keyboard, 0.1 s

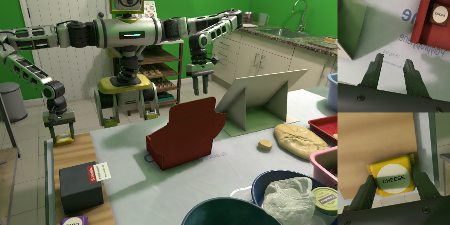R -410 580 807, 3 100 -8, -91 0 -42, 58. L 154 414 948, 13 97 -22, -87 0 -49, 35. Base. Camera 606, 2 48 88, 100 -3 0

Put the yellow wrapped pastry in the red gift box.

R> d1 r25 x4
